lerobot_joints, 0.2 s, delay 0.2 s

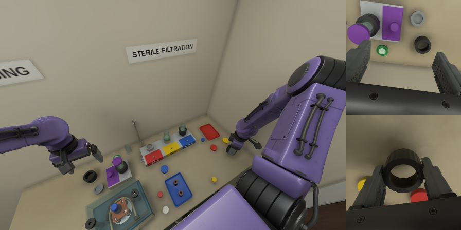R joints 158 41 -48 118 -18 -21 -59, 263 -544 52, 0 0 -100, -45 89 0, 55. L joints 151 14 23 109 -12 -61 46, 471 160 233, 0 0 -100, 7 100 0, 94. Torso joints 824. Base. Camera 122 -43 695, 63 -36 -69, -50 -87 0
{"right_j1.pos": 157.7, "right_j2.pos": 41.3, "right_j3.pos": -48.3, "right_j4.pos": 117.6, "right_j5.pos": -17.9, "right_j6.pos": -20.9, "right_j7.pos": -59.3, "right_grip.pos": 58, "left_j1.pos": 151.3, "left_j2.pos": 13.8, "left_j3.pos": 23.2, "left_j4.pos": 108.8, "left_j5.pos": -12.5, "left_j6.pos": -61.1, "left_j7.pos": 46.0, "left_grip.pos": 100, "t1.pos": 824.2, "forward.pos": 0.0, "left.pos": 0.0, "turn_left.pos": 0.0}

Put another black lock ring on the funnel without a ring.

{"right_j1.pos": 162.8, "right_j2.pos": 28.5, "right_j3.pos": -37.6, "right_j4.pos": 124.6, "right_j5.pos": -16.6, "right_j6.pos": -30.3, "right_j7.pos": -57.8, "right_grip.pos": 48, "left_j1.pos": 151.2, "left_j2.pos": 13.7, "left_j3.pos": 23.3, "left_j4.pos": 108.6, "left_j5.pos": -12.4, "left_j6.pos": -61.2, "left_j7.pos": 46.1, "left_grip.pos": 100, "t1.pos": 824.2, "forward.pos": 0.0, "left.pos": 0.0, "turn_left.pos": 0.0}
